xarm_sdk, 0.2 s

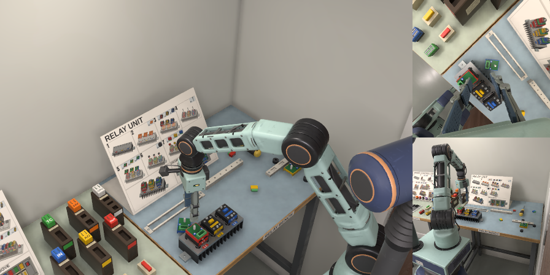R 516 211 147, 0 -1 -100, 94 -35 0, 52. Base. Camera -337 883 1382, 58 -49 -65, -62 -78 4
arm.set_servo_cartesian([515.9, 211.4, 146.5, 180.0, 0.4, 69.5])
arm.set_gripper_position(320)
base.move(0.0, 0.0, 0.0)

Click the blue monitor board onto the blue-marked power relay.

arm.set_servo_cartesian([523.9, 209.1, 146.1, 180.1, 0.4, 51.1])
